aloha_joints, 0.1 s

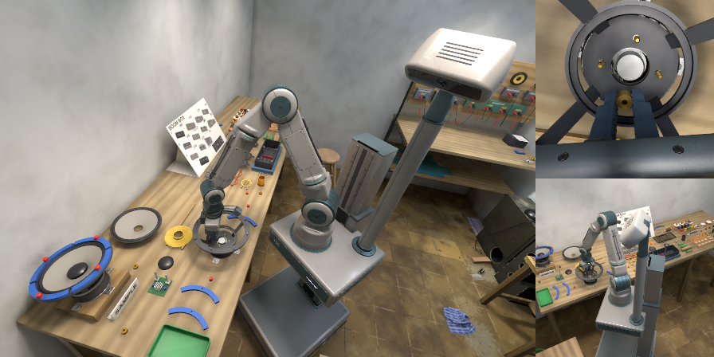R joints 57 25 26 131 -23 28 -159, 365 -213 68, 0 0 -100, 56 83 0, 14. Torso joints 506. Base. Camera 630 359 848, -52 -60 -62, -80 59 10
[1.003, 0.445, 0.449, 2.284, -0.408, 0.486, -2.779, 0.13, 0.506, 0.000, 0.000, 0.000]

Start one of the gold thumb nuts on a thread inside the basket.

[1.013, 0.458, 0.461, 2.285, -0.436, 0.479, -2.752, 0.00, 0.506, 0.000, 0.000, 0.000]
